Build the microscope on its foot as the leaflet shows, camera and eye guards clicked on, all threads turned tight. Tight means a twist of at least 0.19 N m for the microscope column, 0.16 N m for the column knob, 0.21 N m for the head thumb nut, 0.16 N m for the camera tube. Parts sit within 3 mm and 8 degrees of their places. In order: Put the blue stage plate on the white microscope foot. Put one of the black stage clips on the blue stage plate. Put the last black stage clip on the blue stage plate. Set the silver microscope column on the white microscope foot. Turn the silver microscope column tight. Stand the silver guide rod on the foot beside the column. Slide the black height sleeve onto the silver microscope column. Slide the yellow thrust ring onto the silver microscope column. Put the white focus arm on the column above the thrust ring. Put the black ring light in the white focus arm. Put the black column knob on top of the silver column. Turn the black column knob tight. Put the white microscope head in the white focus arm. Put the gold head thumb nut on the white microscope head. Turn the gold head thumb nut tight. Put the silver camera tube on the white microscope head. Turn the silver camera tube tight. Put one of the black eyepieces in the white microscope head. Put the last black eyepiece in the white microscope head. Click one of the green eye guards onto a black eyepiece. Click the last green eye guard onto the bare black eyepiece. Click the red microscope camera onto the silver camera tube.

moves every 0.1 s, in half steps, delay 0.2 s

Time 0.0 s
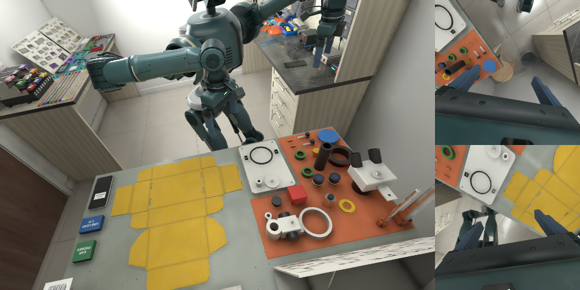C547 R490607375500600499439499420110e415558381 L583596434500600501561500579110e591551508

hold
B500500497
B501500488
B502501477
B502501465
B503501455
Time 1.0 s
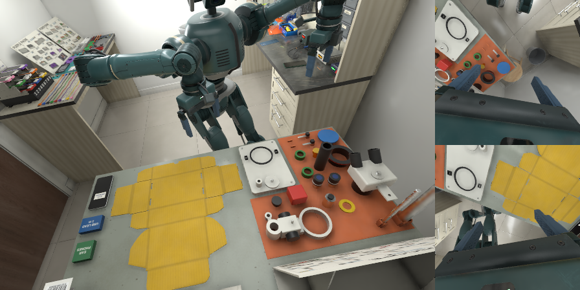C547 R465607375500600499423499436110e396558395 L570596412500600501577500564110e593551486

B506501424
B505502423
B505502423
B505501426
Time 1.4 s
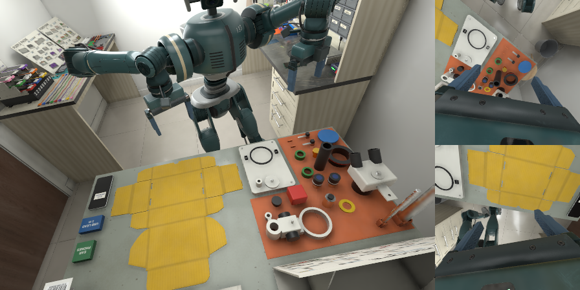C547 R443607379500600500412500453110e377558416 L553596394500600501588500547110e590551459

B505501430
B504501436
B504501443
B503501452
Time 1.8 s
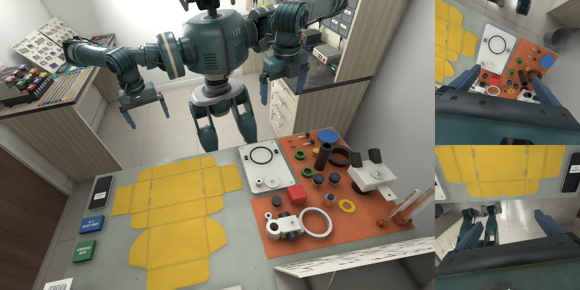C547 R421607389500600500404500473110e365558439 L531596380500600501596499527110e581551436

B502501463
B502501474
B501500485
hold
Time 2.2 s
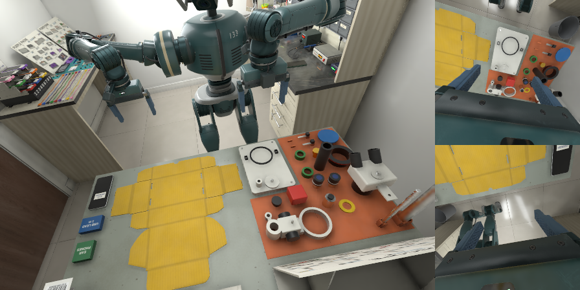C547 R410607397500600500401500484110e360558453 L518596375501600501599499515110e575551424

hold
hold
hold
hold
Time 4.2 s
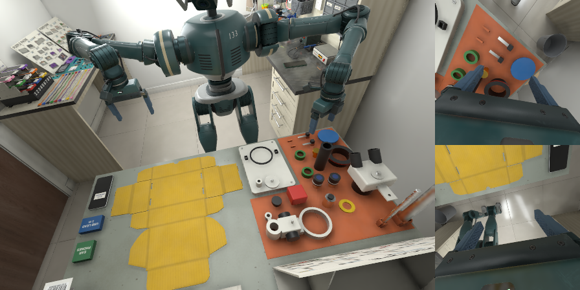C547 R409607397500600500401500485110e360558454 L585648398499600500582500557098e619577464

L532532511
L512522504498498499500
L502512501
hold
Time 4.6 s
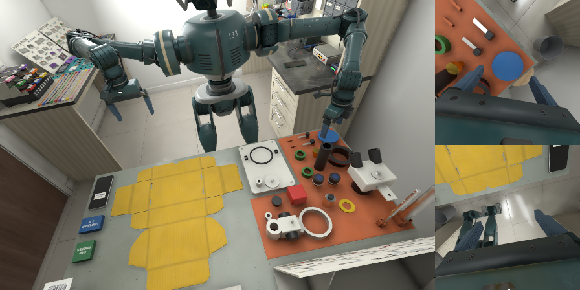C547 R409607397499600500401499485110e360558454 L594656401500600500579500561098e620580468

hold
L498500499
L498502499
L497518500
L499534502
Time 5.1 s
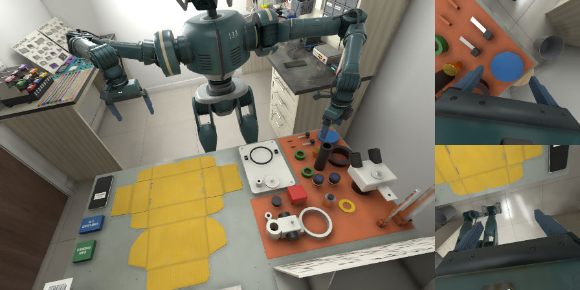C547 R409607397499600500401499485110e360557454 L593656401500600500579500561098e620581468

L499536502
L498528499
L500514500
hold
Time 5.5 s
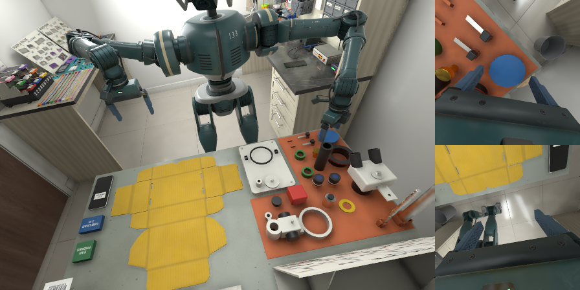C547 R409607397499600500401499485110e360557454 L593663401500600500579500561098e619582466

hold
L500500500500500500460
L500500500500500500460
L500500500500500500460
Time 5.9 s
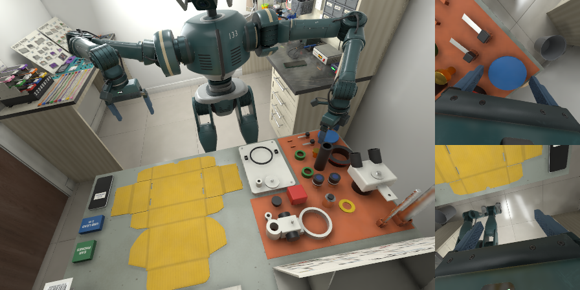C547 R409607397499600500401499485110e360557454 L593664401500600500579500561096e620583466

L500500500500500500460
L500500500500500500460
L500500500500500500490
L500500500500500500490
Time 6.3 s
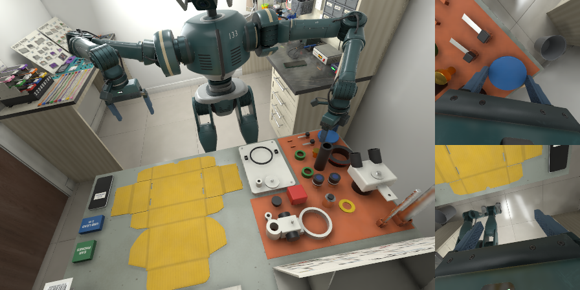C547 R409607397499600500401499485110e360557454 L593664401500600500579500561078e620583466

L500500500500500500490
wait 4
L497476497
L485456496500504500500
L447454486500512500500e492476475
L406464476500520500500
L389474470501524498500
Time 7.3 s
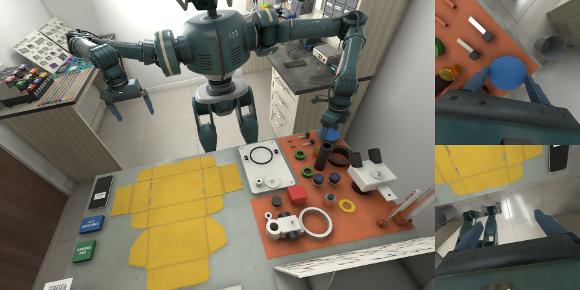C547 R409607397499600500401499485110e360558454 L588657399500600500581500558078e619580464

L383484470500524500500
L380492471500524503500
L379498469500524503500
L380502468500524500500e435490412
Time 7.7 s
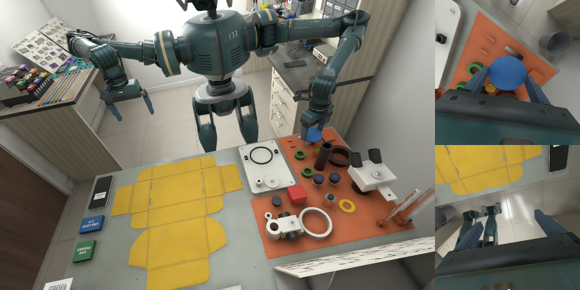C547 R409607397499600500401499485110e360558454 L563653393500600500591499542078e611577447

L379502469500526500500
L383508470499524502500
L387516471499524502500
L409518476499520502500
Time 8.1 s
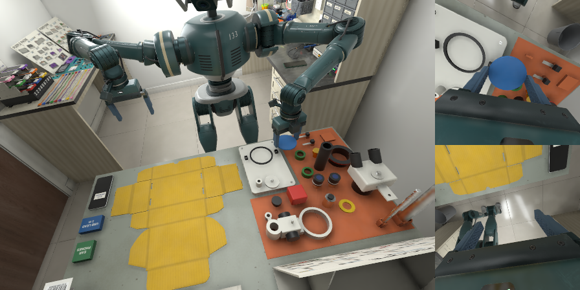C547 R409607397499600500401499485110e360558454 L540653387501600501596499527078e595577428

L434516483500514500500
L465516490
L487518497499502502500
L500512500
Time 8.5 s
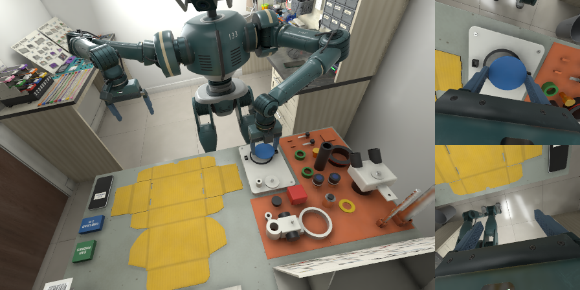C547 R409607397499600500401499485110e360558454 L521658382501600501599499514078e583580419

hold
hold
hold
L500506500
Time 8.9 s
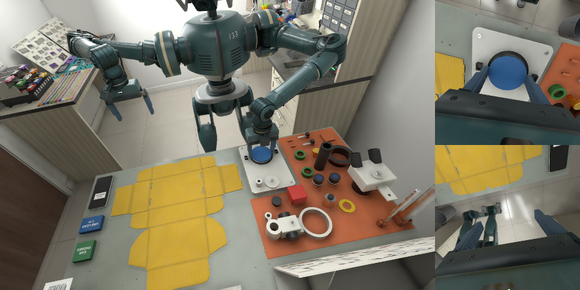C547 R409607397499600500401499485110e360558454 L521659382500600500599500514078e583581419

L500512503
L500514503
L500512500
hold
hold
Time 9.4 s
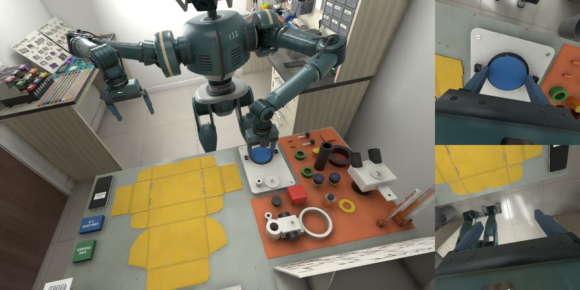C547 R409607397499600500401499485110e360558454 L521661383500600500599500514078e583582419

hold
L500502500500500500510
L500502500500500500509
hold
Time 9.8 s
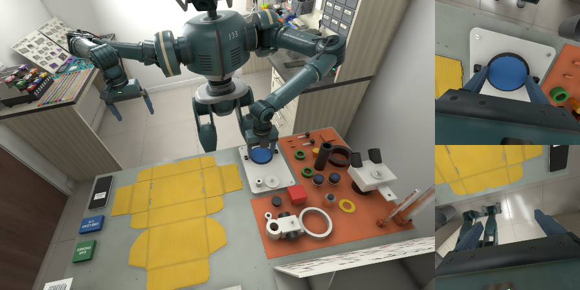C547 R409607397499600500401499485110e360558454 L521662383500600500599500514083e583582419

hold
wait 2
L507482501500496500500
L517466504500486500500e517476511
L548470510500458500500e538474526
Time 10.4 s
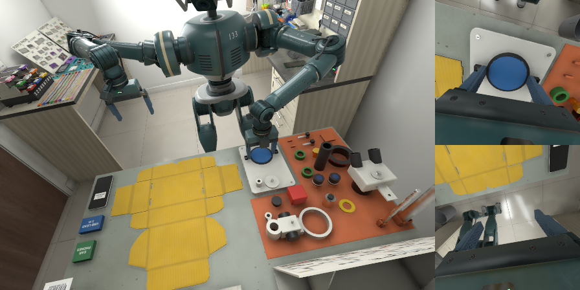C547 R409607397499600500401499485110e360558454 L522659383500600500599500516087e583581419

L583486518500430500500e560480543
L605494523500414500500e575488560
L612492523500408500473
L614492524500406500500
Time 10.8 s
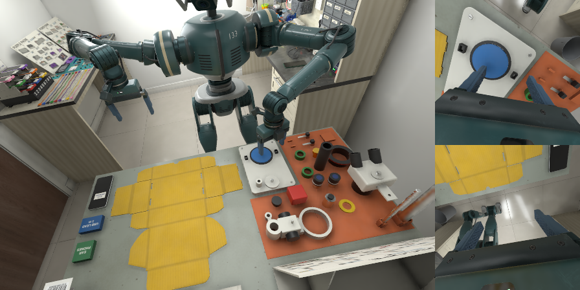C547 R409607397500600500401499485110e360558454 L541656387500600500576500565087e595577428

L614492524500406500460
L611494525501410498460
L601494522501418498465
L577496516500434500500
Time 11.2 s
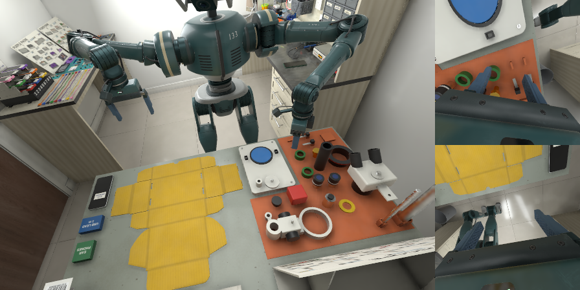C547 R409607397500600500401499485110e360558454 L565654392500600500517500599054e610577445

L552500511500454500500e518498535
L527508504501478498500
L510514500501492498500
L502512501
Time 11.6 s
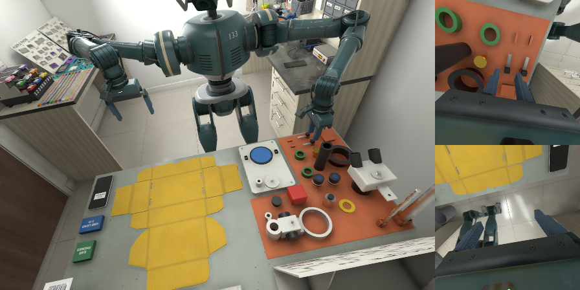C547 R409607397499600500401499485110e360557454 L575655394500600501488499599032e615577454

hold
hold
hold
L498518499
L497536500
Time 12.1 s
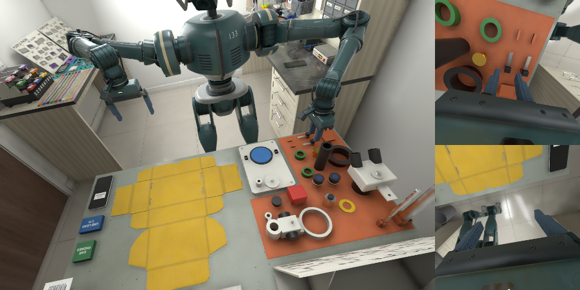C547 R409607397499600500401499485110e360558454 L575656394500600501487499599032e615578453

L499536502
L500526500
L501514498
hold
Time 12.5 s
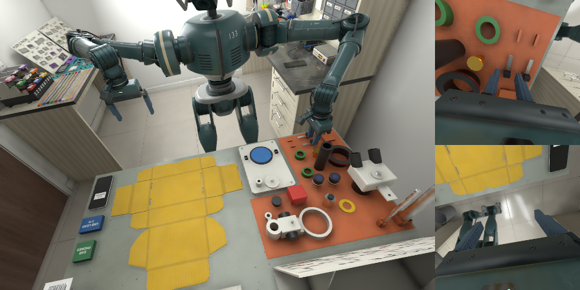C547 R409607397499600500401499485110e360558454 L575662394500600501488499599032e614580452

hold
L499500502500498500468
hold
hold
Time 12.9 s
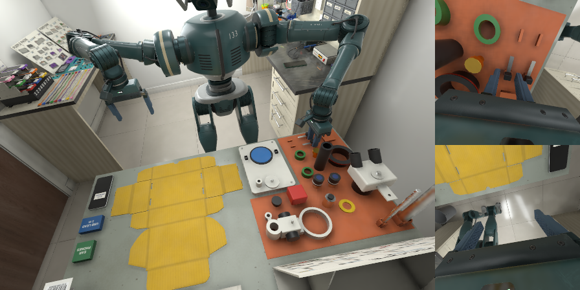C547 R409607397499600500401499485110e360558454 L575663394500600501487499599027e614581452

hold
hold
hold
hold
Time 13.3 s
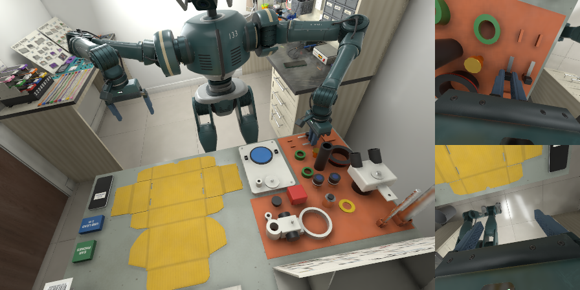C547 R409607397499600500401499485110e360558454 L575663394500600501487499599014e614581452

hold
L498478499
L490460497
L456464491
L421478480e470486448
L399486476e453486427
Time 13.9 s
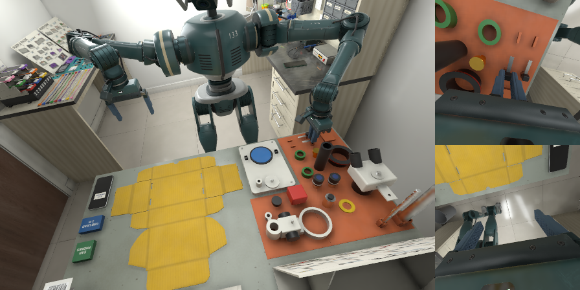C547 R409607397499600500401499485110e360558454 L571657393500600501487499599014e613579450

L393486473e448488428
L395486475499500502500e444492432
L403488477e443494439
L425492481
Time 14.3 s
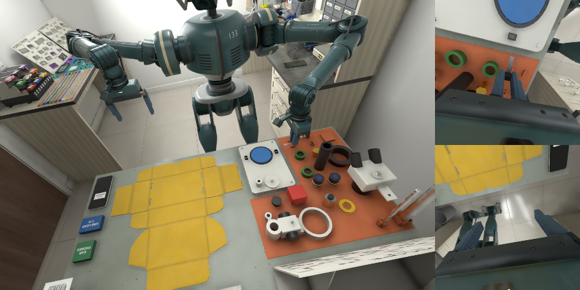C547 R409607397499600500401499485110e360558454 L548654388501600501487499599014e602576435

L450498488
L475506496
L491514498
hold
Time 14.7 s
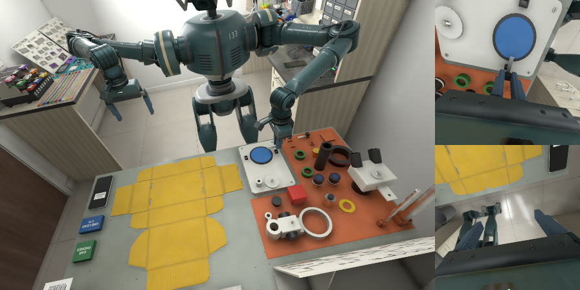C547 R409607397499600500401499485110e360557454 L536654385500600501487499599014e594576427

hold
hold
L501504498504500511500
L501506498509498520500
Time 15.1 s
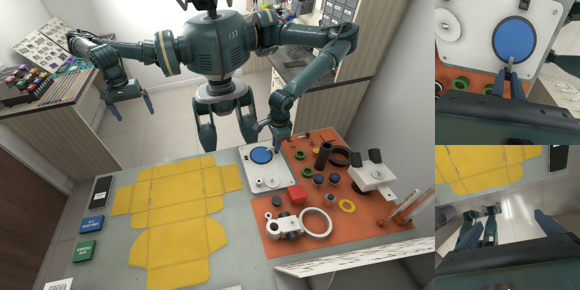C547 R409607397499600500401499485110e360558454 L536655385499600501487499599014e594577427

L503506500513498526500
L503506500510498523500
L500508500506498515500
L500506500
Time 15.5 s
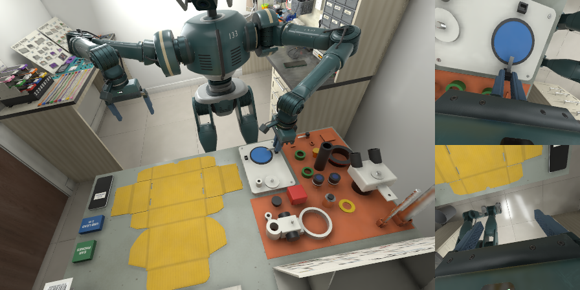C547 R409607397499600500401499485110e360558454 L537656385484598508486490598014e598581430

L501504498
L504504498
L505504497
L507506495500500497500
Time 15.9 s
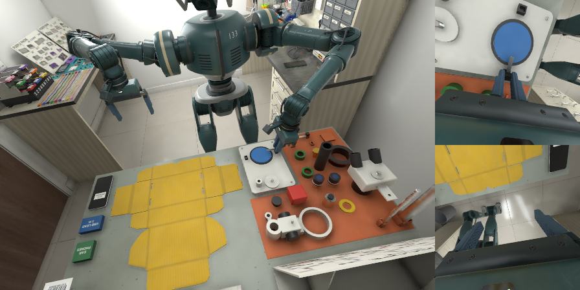C547 R409607397500600500401499485110e360558454 L537657385481598509486488598014e599582431

L503506497496500489500
L501506498491502480500
L500508500487502474500
L498510499487500474500
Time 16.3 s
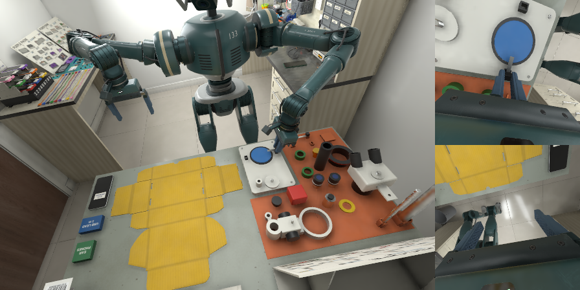C547 R409607398499600500401499485110e360558454 L537658385488599507486492599014e597581429

L500510500491500483500
L500508500
hold
L500504500
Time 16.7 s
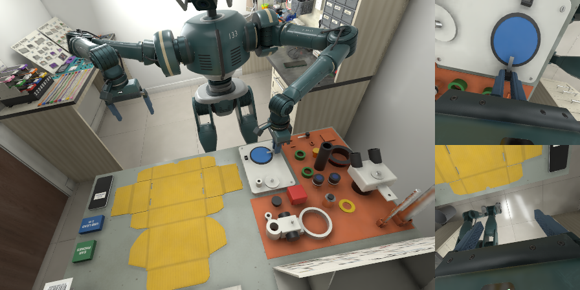C547 R409607397499600500401499485110e360558454 L537659385500600500486500599014e594579427

hold
hold
L500504500500500500510
L500504500500500500508
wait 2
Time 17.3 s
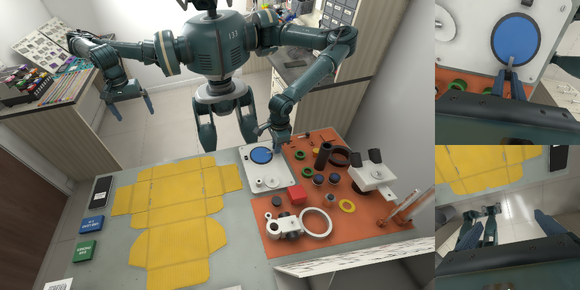C547 R409607397499600500401499485110e360558454 L537660385500600500486500599023e594579426

hold
hold
L500476500
L502454501500496500500e507474508
L511462506502472504500e516478515
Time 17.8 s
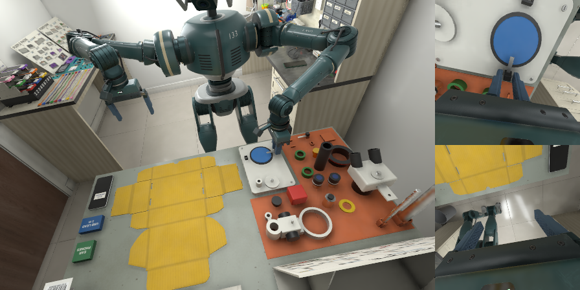C547 R409607397499600500401499485110e360558454 L537659385500600501486500599022e594578427

L521484512504446508500e527494524
L530498517504426511500e535504533
L535500520504414514500e543502545
L535500520506410515500
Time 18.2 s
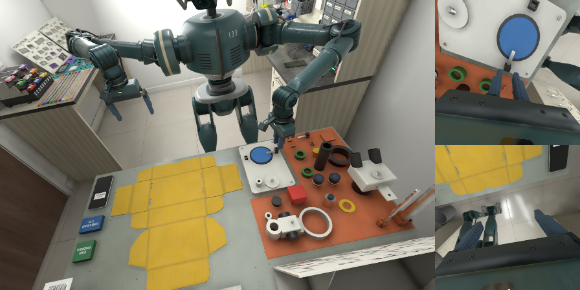C547 R409607397500600500401499485110e360557454 L541653387495600502452496588022e599576432

L537500522507408513503
L537502522510408513500
L538502520513410516507
L535500520517410517500e531504551
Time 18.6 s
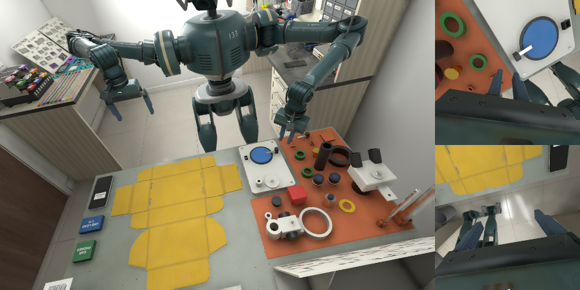C547 R409607397499600500401499485110e360558454 L548653391485599500411487544025e609577443

L535500520520410516504e528500551
L535500520522412515500
L537500522522412515500
L537500522526412516500
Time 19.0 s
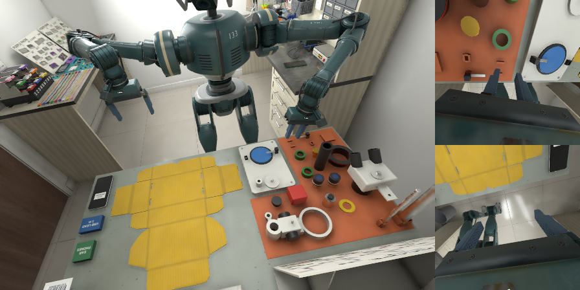C547 R409607397500600500401499485110e360558454 L555653396474597499406474476033e615579454

L538500520527414517500
L538500520530414517500
L535500520535416518500
L533500519533420516500e509504540
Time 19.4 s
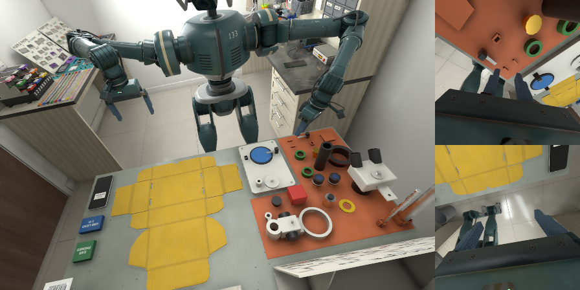C547 R409607397500600500401499485110e360558454 L563653400464593497445476420033e619581466

L530500517529428515500e507502539
L524500512523444513500e507504533
L517502508517462508500e502502520
L509510505507482503500
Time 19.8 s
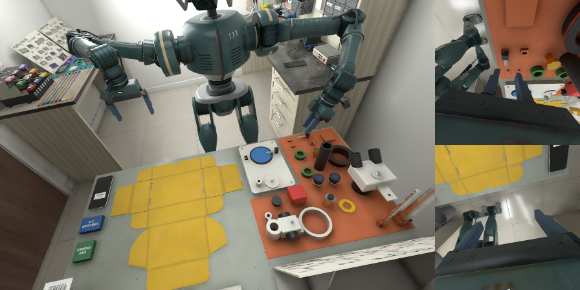C547 R409607397499600500401499485110e360558454 L571653404454589494505497400033e621582475

L503514503502494501500
L502512501
L500504500
hold
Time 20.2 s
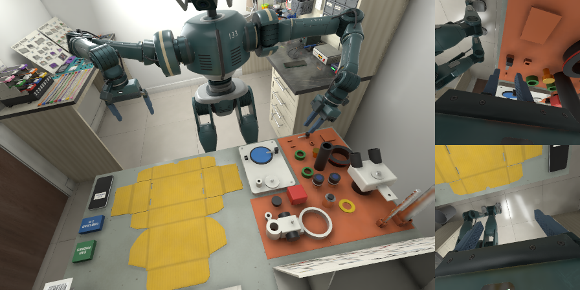C547 R409607397499600500401499485110e360558454 L572655405453588494514500401033e621583476

hold
L498518499
L498536499
L500538500
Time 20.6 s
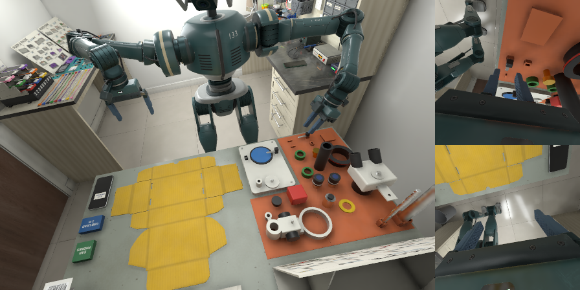C547 R409607397499600500401499485110e360558454 L572656405453588493514500401033e621583475

L502526501
L500514500
hold
hold
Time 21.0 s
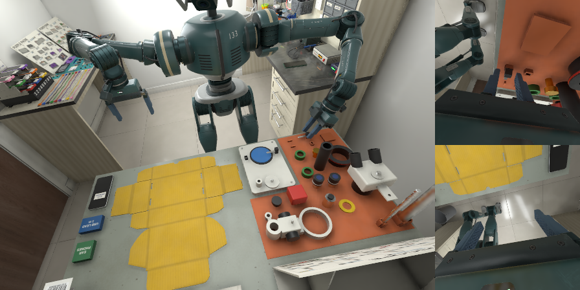C547 R409607397499600500401499485110e360558454 L572662405453588494514500401033e621584473

L500500500500500500467
hold
hold
hold
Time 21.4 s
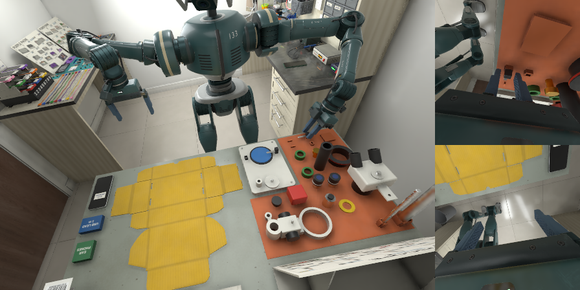C547 R409607397499600500401499485110e360558454 L572663405453588494514500401016e621584473

hold
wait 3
L498478499500502500500
L494458498498508496500
L478458492490532487500
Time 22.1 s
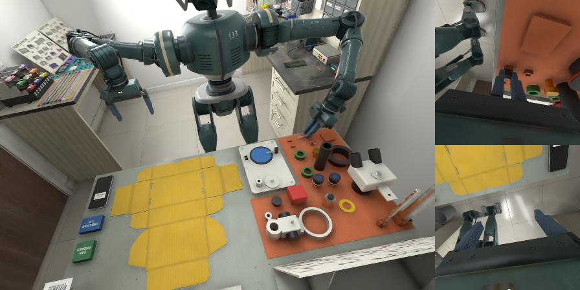C547 R409607397499600500401499485110e360558454 L572661405453588494513500401014e621584474

L460468486481556479500
L447472480477572474500
L441472478477582471500e478470426
L439474477478586473500e466466414
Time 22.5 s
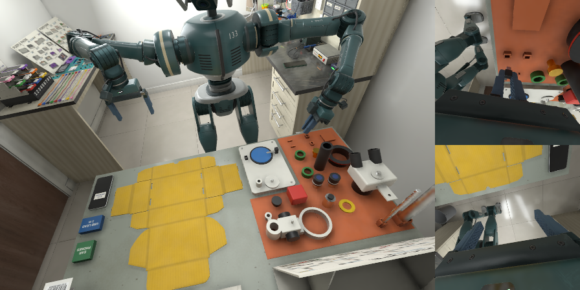C547 R409607397499600500401499485110e360558454 L566654403462592497483490402014e619581466

L438480476484588475500e459470411
L433490477492588478500e445478402
L433496477499588479500e435480402
L433498477502590478500e424486403
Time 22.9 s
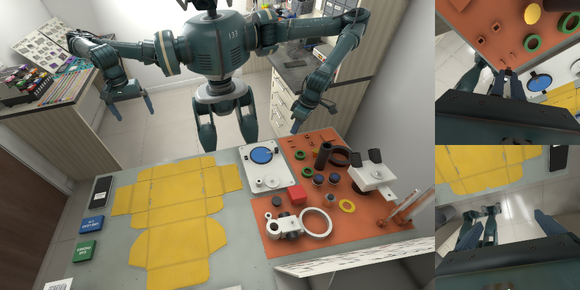C547 R409607397499600500401499485110e360557454 L550649397484599504419489442014e610574446

L432500476502592478500e416488410
L435502476505590478500e407486418
L436500474505590478500
L434500473506590479500
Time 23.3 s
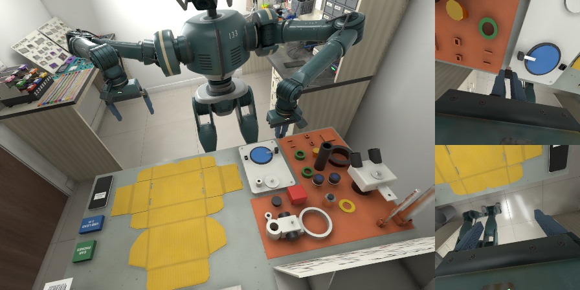C547 R409607397499600500401499485110e360558454 L538649393503599510400503499014e592571426

L432502473511590480500
L433504475518588481500
L436508474525586482500
L439512477528582481500
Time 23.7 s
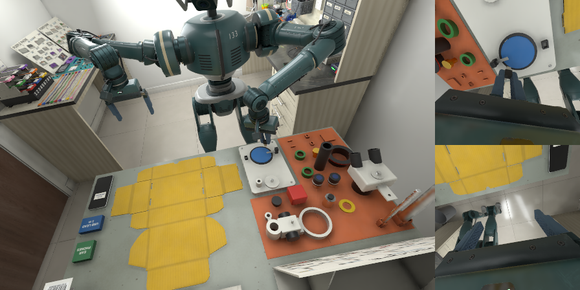C547 R409607397499600500401499485110e360557454 L522649386527596508429515569014e570571414

L442512479529574483500
L456510485524556486500
L470508489516538490500
L485512493508522496500
